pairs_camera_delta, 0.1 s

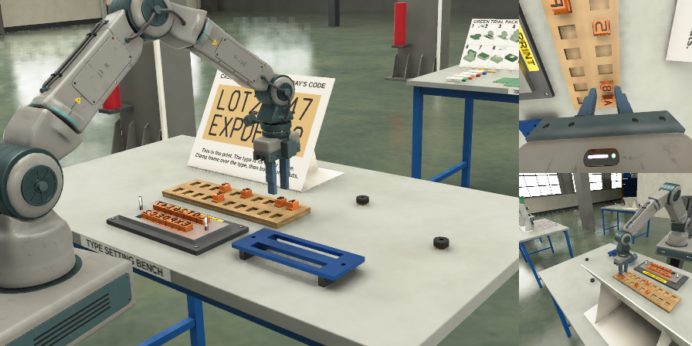R 44 31 1501, 5 95 29, 66 -25 70, 33. Base. Camera 535, -5 -95 -29

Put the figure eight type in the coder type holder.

position x=+3 y=+7 z=+3 rotation rx=+0.2 ry=+0.0 rz=-0.3 | base forward=+0 left=+0 turn_left=+0.0
